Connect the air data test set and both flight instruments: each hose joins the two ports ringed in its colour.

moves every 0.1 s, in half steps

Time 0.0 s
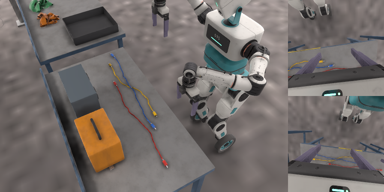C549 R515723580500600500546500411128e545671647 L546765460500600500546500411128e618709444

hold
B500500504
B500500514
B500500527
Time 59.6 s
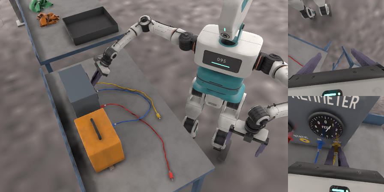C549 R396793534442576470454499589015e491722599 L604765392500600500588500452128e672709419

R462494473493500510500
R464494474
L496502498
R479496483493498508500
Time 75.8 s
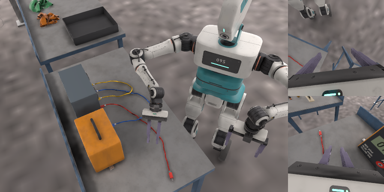C549 R500784412490575434401500516036e480732527 L603765392500600500588500452128e672709420

R571506421500476500500
R570510418498478500500
R563516422498478500500
R548522435498480500500
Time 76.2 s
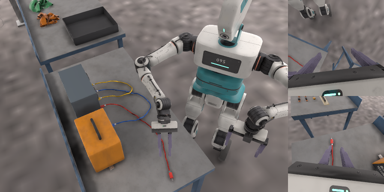C549 R515787394502575433400500498036e488734510 L604765392500600500588500452128e672709420

R533526452498486500500
R520524469500492500500
R509520481500496500500
R503510488
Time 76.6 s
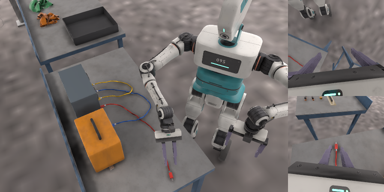C549 R521792386507575434400500490036e494737503 L603765392500600500588500452128e672709420

R502504494
hold
hold
R498502500
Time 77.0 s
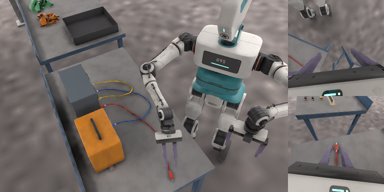C549 R521792385507574433400500490036e495737502 L603765392500600500588500452128e672709420

R497516488
R498530476
R502542472500498502500
R502546472
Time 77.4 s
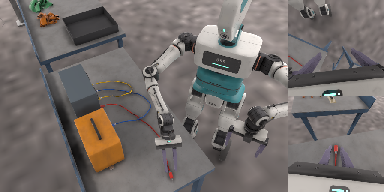C549 R521799380507575434401500489036e498740499 L604765392500600500588500452128e672709420

R501540480
R501528488
R501516492
hold
